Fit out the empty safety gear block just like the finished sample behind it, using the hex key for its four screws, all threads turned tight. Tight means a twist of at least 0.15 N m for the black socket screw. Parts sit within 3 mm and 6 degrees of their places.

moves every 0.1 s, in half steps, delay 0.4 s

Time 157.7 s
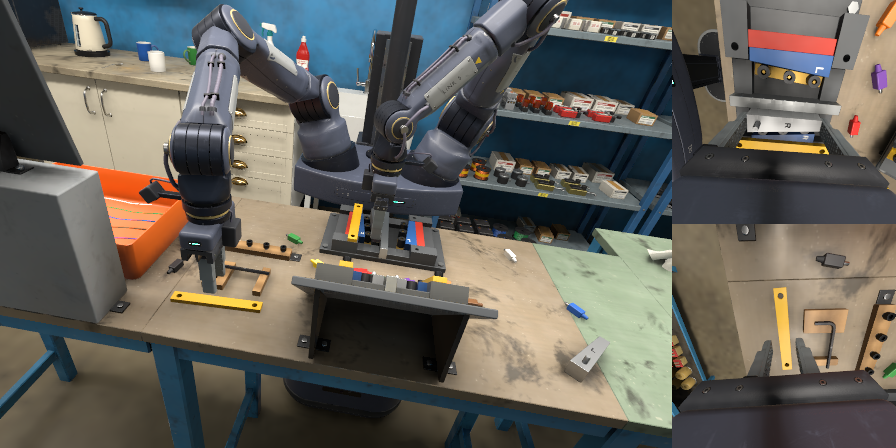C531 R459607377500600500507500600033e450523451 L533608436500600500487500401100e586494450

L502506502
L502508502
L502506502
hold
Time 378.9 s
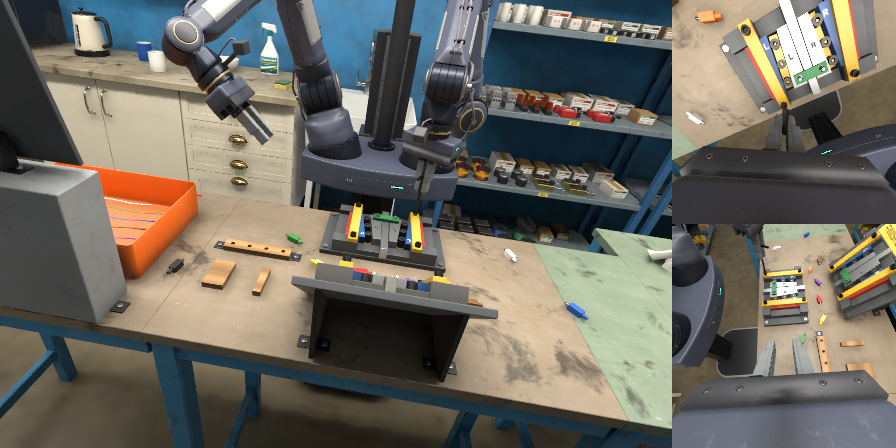C531 R471568445570570491487500401024e468487507 L557590450503600504422500562006e573481505

L502504500
L502506502
hold
hold
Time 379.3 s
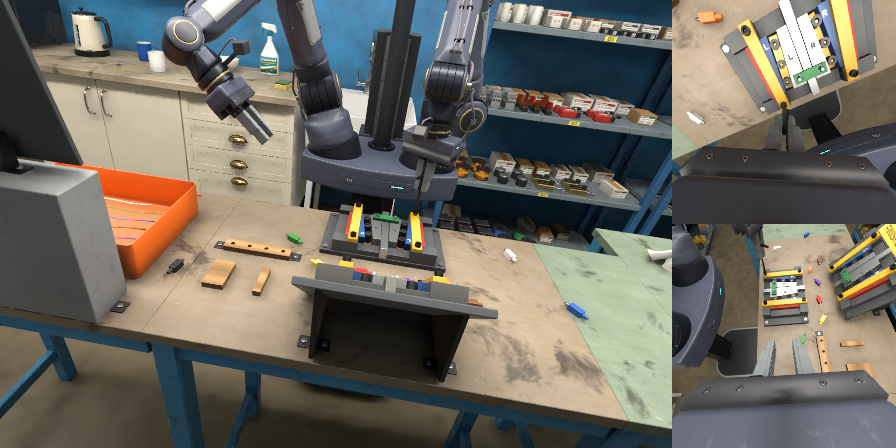C531 R471568445570570491487500401024e468487507 L557590450503600504422500562006e573481505

L502500504
L502496504
L504494502
hold
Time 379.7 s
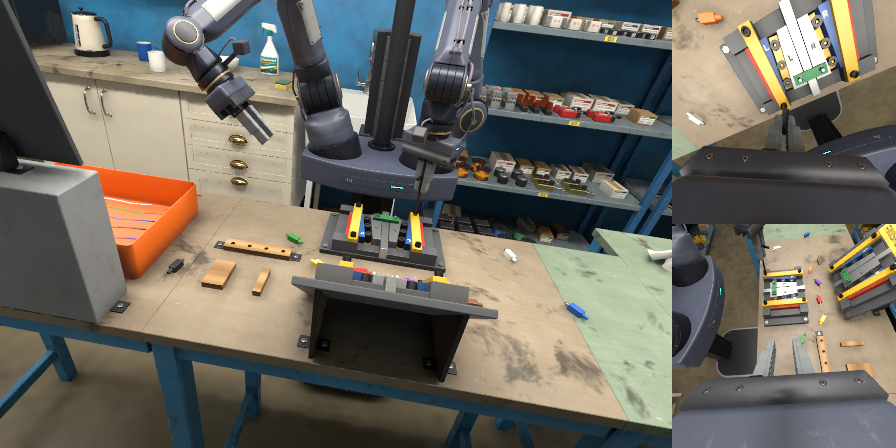C531 R471568445570570491487500401024e468487507 L557590449502600503422500562006e572481505

L504500502
L502502502
L502504502
L502504502
L502504502
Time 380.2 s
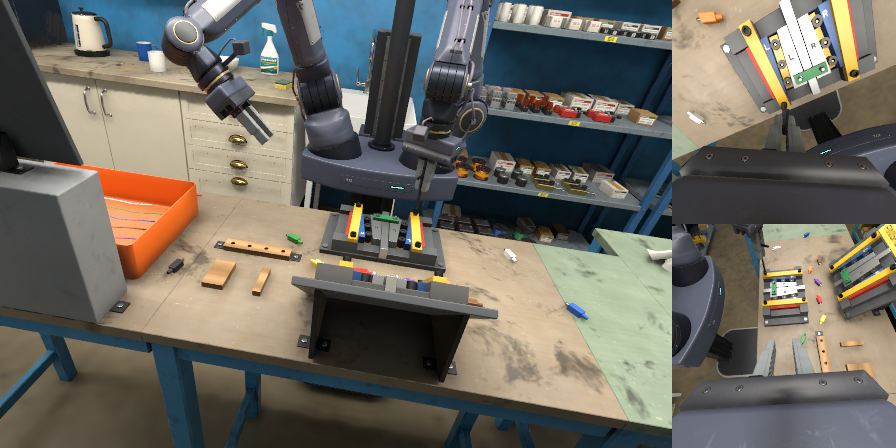C531 R471568445570570491487500401024e468487507 L557590449502600504422500562006e573481505

hold
hold
L502500502
L502496502
L502494504
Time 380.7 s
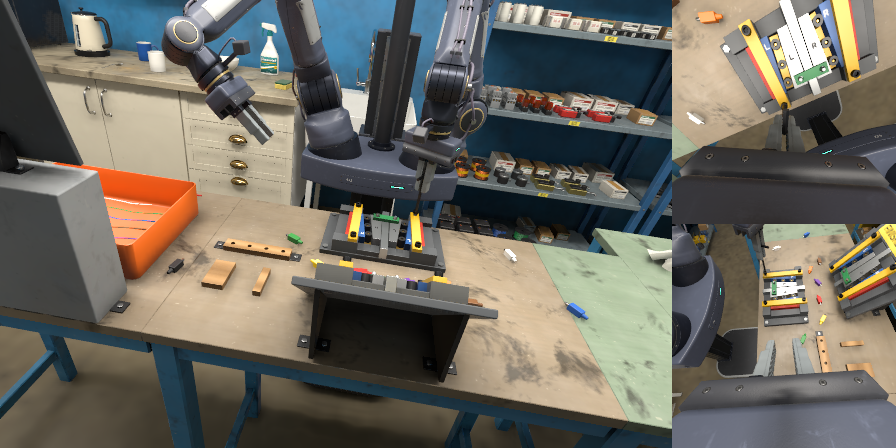C531 R471568445570570491487500401024e468487507 L557590449502600504422500562006e573481505

L502496504
hold
L502502502
L502504502
L502506502
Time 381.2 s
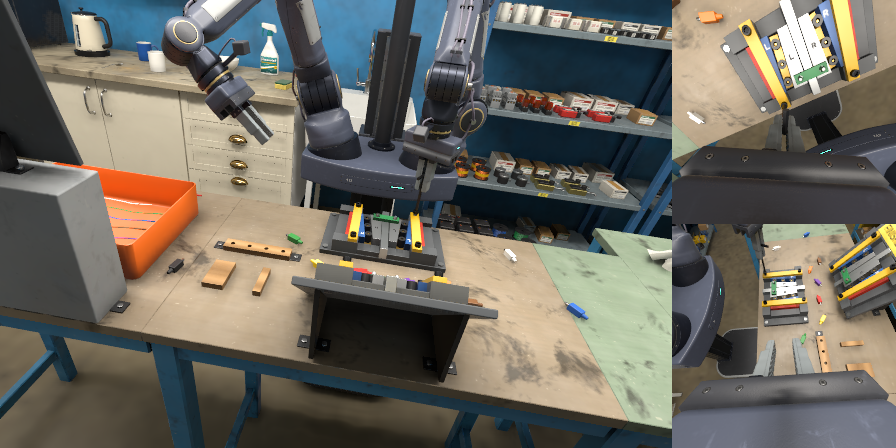C531 R471568445570570491487500401024e468487507 L557590450502600504422500562006e573481505

hold
hold
hold
hold
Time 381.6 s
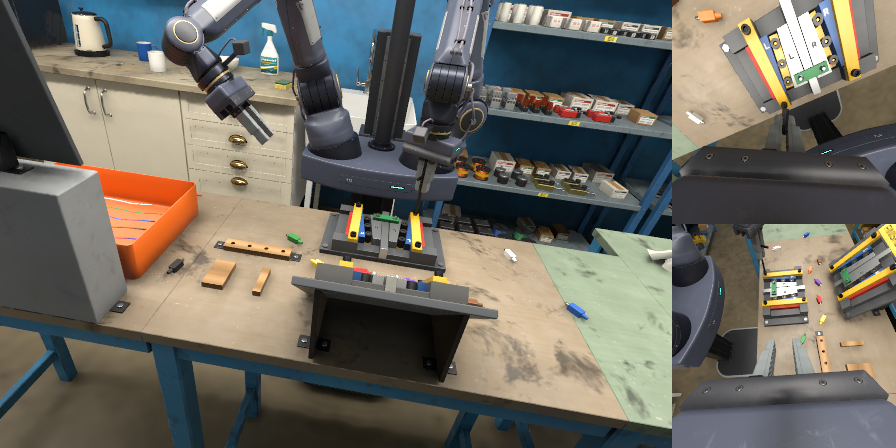C531 R471568445570570491487500401024e468487507 L557591450502600504422500562006e573481505

L502502502498546500500
L502502502498594500500
L502500500500614500500
L502500500500614500500
L502500500500612502500
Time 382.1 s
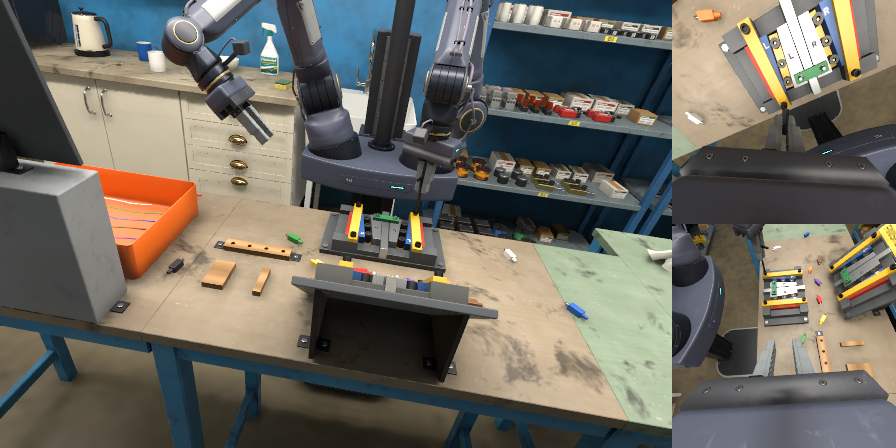C531 R471568445570570491487500401024e468487507 L557591450502600504422500562006e573482505

L502500500500612502500
L502500502500612500500
L500500502500612500500
L500500502500614500500
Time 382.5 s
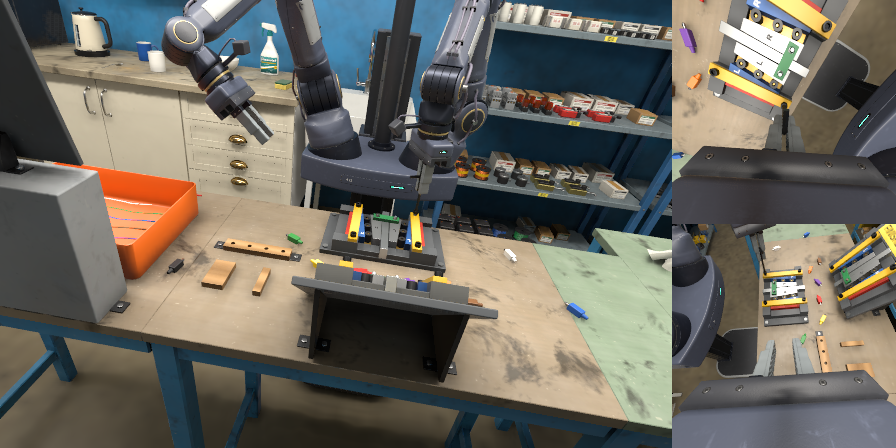C531 R471568445570570491487500401024e468487507 L557591450505600500487500599006e580481502

L500500502502614500500
L500500502502614500500
L500500502502614500500
L500500504500614500500
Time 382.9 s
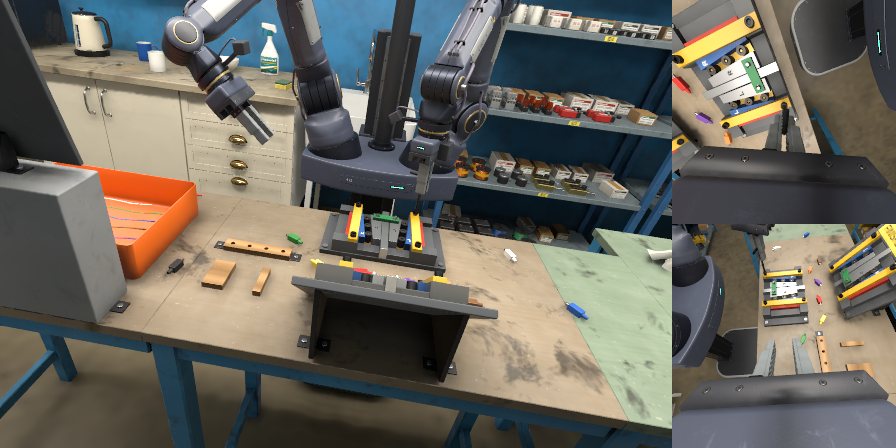C531 R471568445570570491487500401024e468487507 L557591449503600497565500576006e588480499

L500500504500616500500
L502500504500612500500
L502500504502614500500
L502500504502612500500
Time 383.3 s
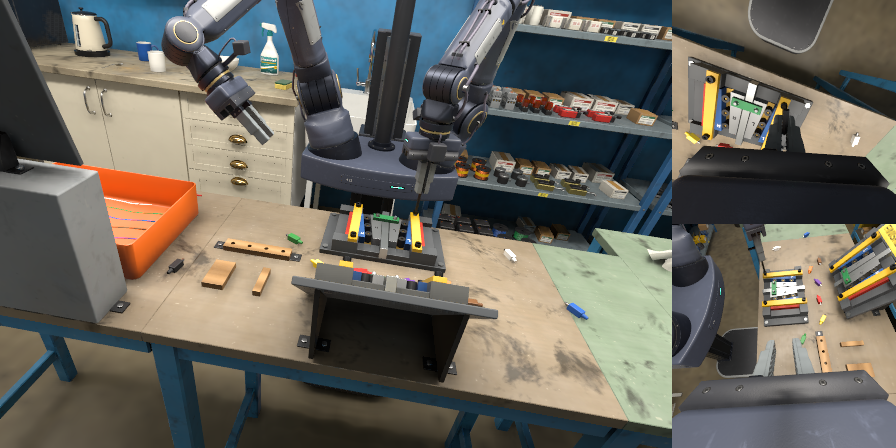C531 R471568445570570491487500401024e468487507 L557592449500600496600500502006e595481496

L502500504500616498500
L502500504500614498500
L502500504500612500500
L502500504500612500500
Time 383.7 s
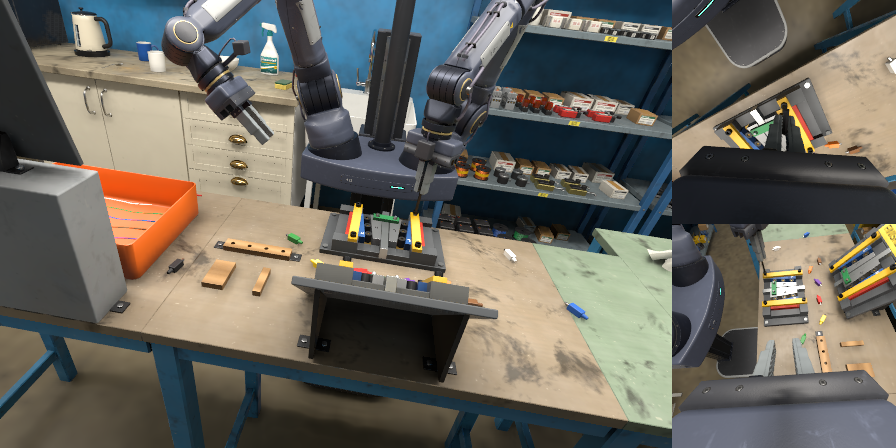C531 R471568445570570491487500401024e468487507 L557592449496600497568500427006e601482494

L502500504500614500500
L502500504500616498500
L504500504500616500500
L504500504500614500500
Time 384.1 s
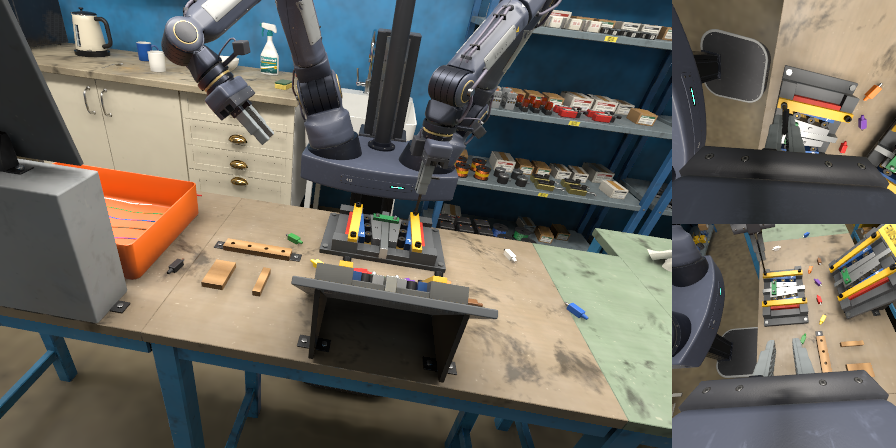C531 R471568445570570491487500401024e468487507 L557592449495600500489500401006e606484490

L504500504500614500500
L504500502500614500500e504508484
L502500502500612500500
L502500502500612500500
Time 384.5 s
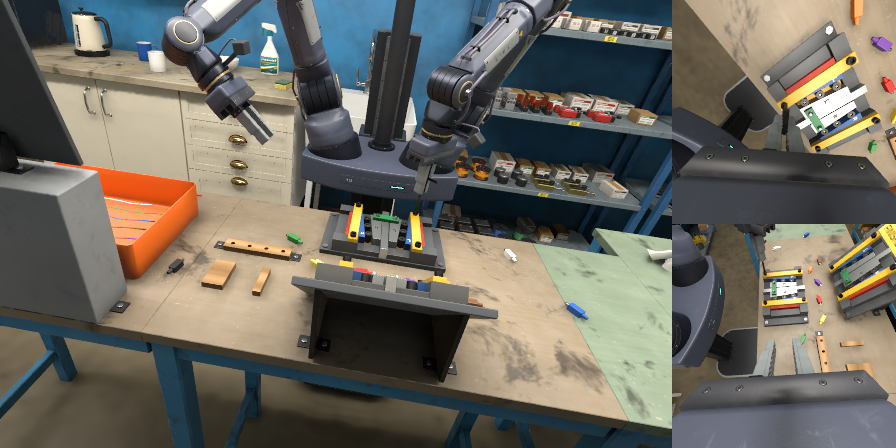C531 R471568445570570491487500401024e468487507 L557592450498600504413500451006e609487485

L502500502500606500500
L502500502500566500500
L502500502500522500500
hold
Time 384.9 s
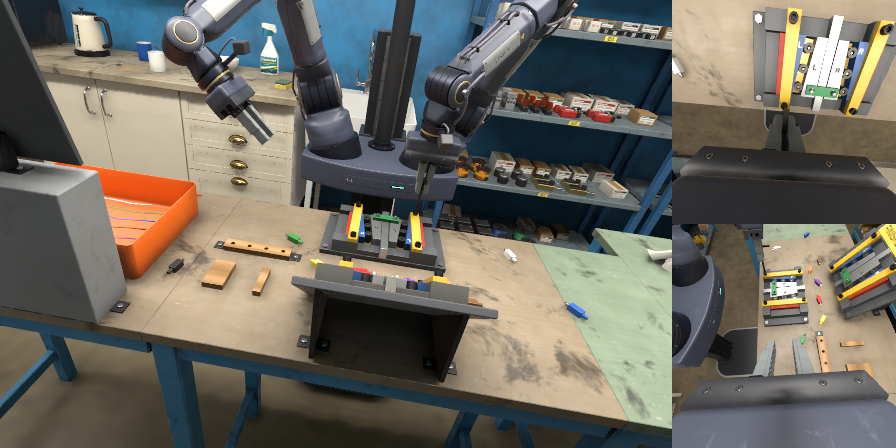C531 R471568445570570491487500401024e468486507 L557592450501600504403500523006e610488483

hold
L502490502500492500500
L502482504500478500500
L500484504500442500500
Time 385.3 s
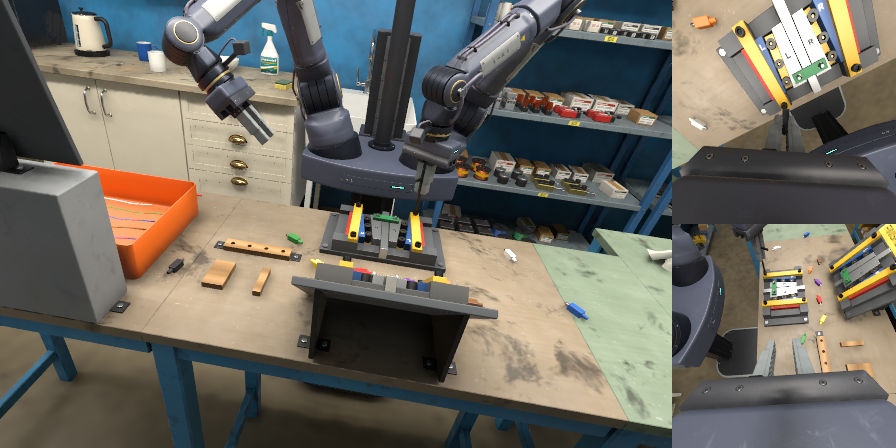C531 R471568445570570491487500401024e468486507 L557592450503600503426500568006e612490481

L500494502500408500500
L500500500500388500500
L500500500500386500500
L500500502500384500500
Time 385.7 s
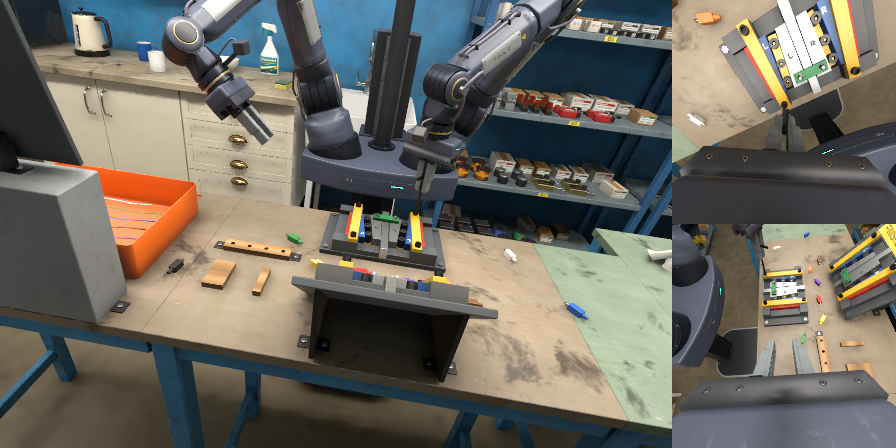C531 R471568445570570491487500401024e468486507 L558590450502600503419500558006e612489483

L500498502500386500500
L500498502500388500500
L500500502500388500500
L500500500500388500500
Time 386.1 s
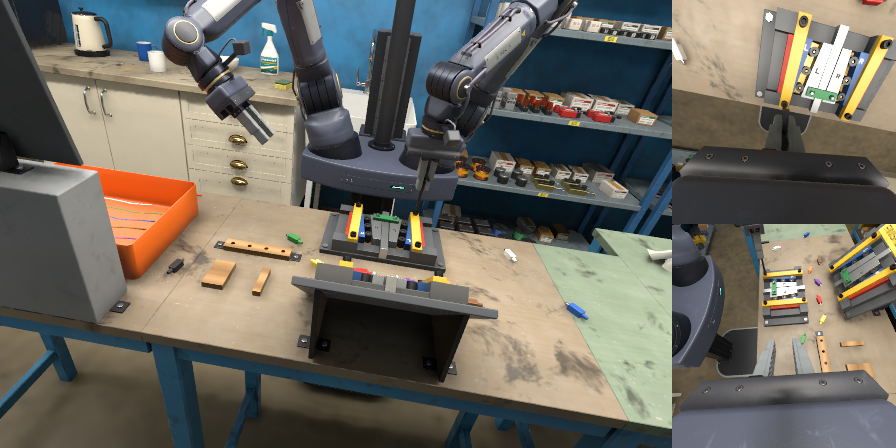C531 R471568445570570491487500401024e468486507 L557590450499600504402500480006e610487486

L500498500500386500500
L500498500500386500500
L502500502500388500500
L502500500500386500500
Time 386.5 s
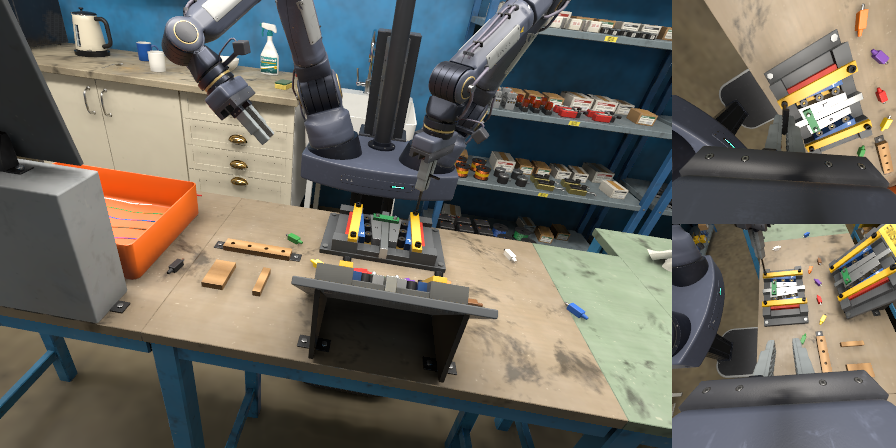C531 R471568445570570491487500401024e468486507 L557590450497600502450500414006e607485490

L502498500500386500500
L502498502500384500500
L502500502500388500500
L502500502500386500500
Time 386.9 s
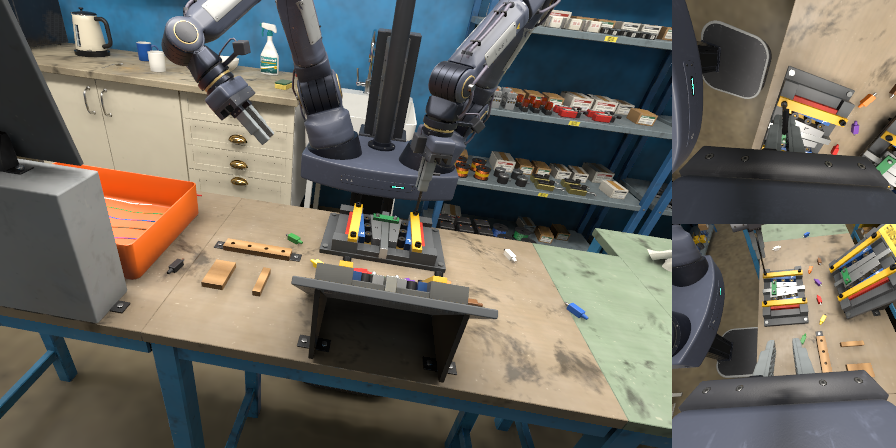C531 R471568445570570491487500401024e468486507 L557590449496600498531500405006e604483493

L502500502500388502500
L502500502500384502500
L504500502500386500500e466496512
L502498502500388500500
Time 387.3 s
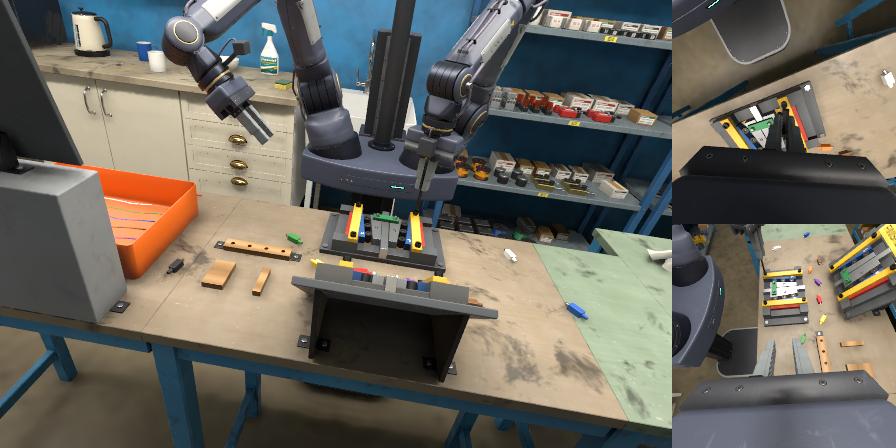C531 R471568445570570491487500401024e468486507 L557590449499600496592500460006e600482495

L502498502500386500500
L502498502500388500500
L502500502500386500500
L502500504500386500500
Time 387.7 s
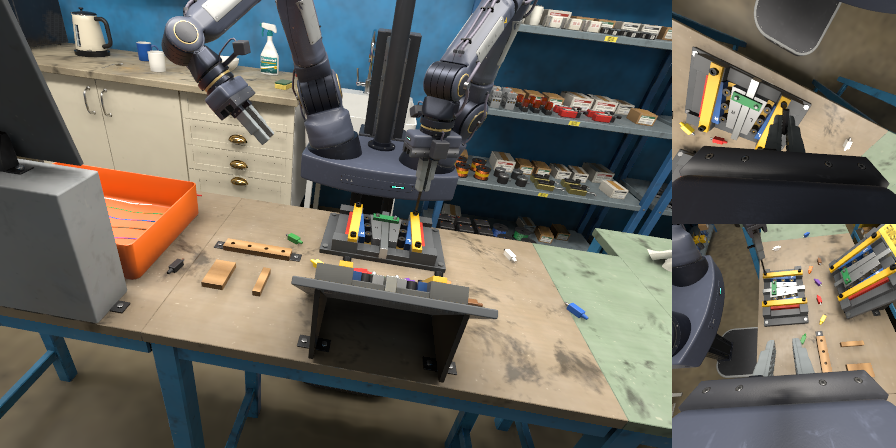C531 R471568445570570491487500401024e468487507 L557590449502600496590500543006e593481498

L502500504500388500500
L502498502500386500500
L502498502500388500500
L500500502500402500500
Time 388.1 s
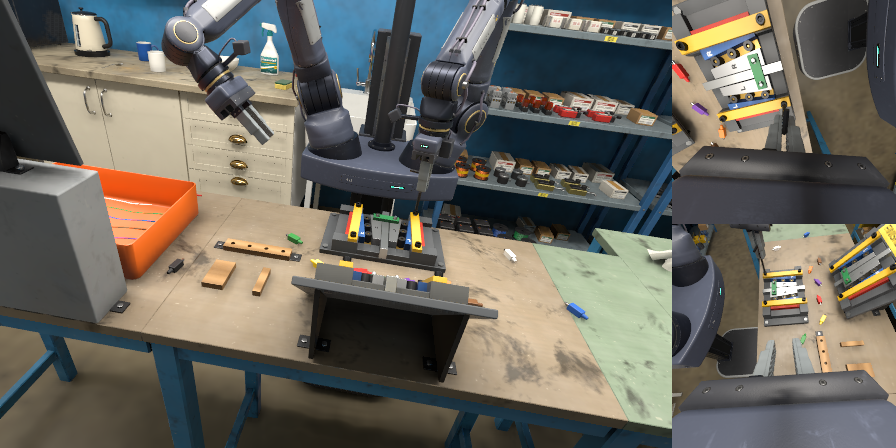C531 R471568445570570491487500401024e468486507 L557590449504600499537500593006e588480500

L500500504500422500500
L502498502498448500500
L502500502498470500500e476502510
L502500502500488500500
